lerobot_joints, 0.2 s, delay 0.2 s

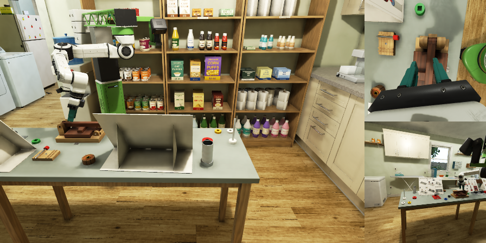R joints 107 94 -105 100 -110 81 114, 536 -458 133, -14 -34 -93, -90 44 -2, 40. Torso joints 418. Base. Camera 1747 -642 601, -70 57 -43, 63 78 -1
{"j1.pos": 106.8, "j2.pos": 93.6, "j3.pos": -105.3, "j4.pos": 100.3, "j5.pos": -110.4, "j6.pos": 81.1, "j7.pos": 113.6, "grip.pos": 42, "t1.pos": 418.3, "forward.pos": 0.0, "left.pos": 0.0, "turn_left.pos": 0.0}

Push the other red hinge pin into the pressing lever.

{"j1.pos": 110.2, "j2.pos": 95.1, "j3.pos": -105.5, "j4.pos": 100.9, "j5.pos": -112.7, "j6.pos": 72.4, "j7.pos": 95.7, "grip.pos": 31, "t1.pos": 418.3, "forward.pos": 0.0, "left.pos": 0.0, "turn_left.pos": 0.0}
